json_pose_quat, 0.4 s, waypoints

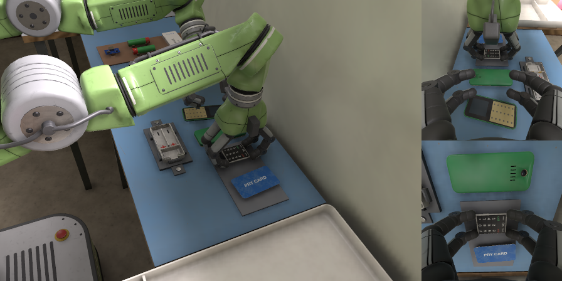R 588 -189 8, 0 0 -100, 100 -1 0, 47, tips 18 -32 134, 18 31 134, -18 31 134, -18 -31 134. L 589 -76 64, 0 -80 -60, -100 0 0, 53, tips 18 35 134, 18 -34 134, -18 -34 134, -18 34 134. Base. Camera 332 -585 513, 32 63 -71, 92 -40 5
{"right": {"position": [0.588, -0.189, 0.008], "rotation": [0.001, 0.710, 0.704, -0.001], "gripper": 0.047, "thumb": [0.018, -0.032, 0.134], "index": [0.018, 0.031, 0.134], "middle": [-0.018, 0.031, 0.134], "ring": [-0.018, -0.031, 0.134]}, "left": {"position": [0.589, -0.076, 0.064], "rotation": [0.317, 0.633, -0.633, 0.313], "gripper": 0.053, "thumb": [0.018, 0.035, 0.134], "index": [0.018, -0.034, 0.134], "middle": [-0.018, -0.034, 0.134], "ring": [-0.018, 0.034, 0.134]}, "base": [0.000, 0.000, 0.000]}

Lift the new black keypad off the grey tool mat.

{"right": {"position": [0.587, -0.188, 0.049], "rotation": [-0.008, 0.713, 0.701, 0.012], "gripper": 0.043, "thumb": [0.019, -0.031, 0.135], "index": [0.018, 0.029, 0.133], "middle": [-0.018, 0.028, 0.133], "ring": [-0.018, -0.029, 0.134]}, "left": {"position": [0.591, -0.072, 0.061], "rotation": [0.287, 0.705, -0.584, 0.282]}}
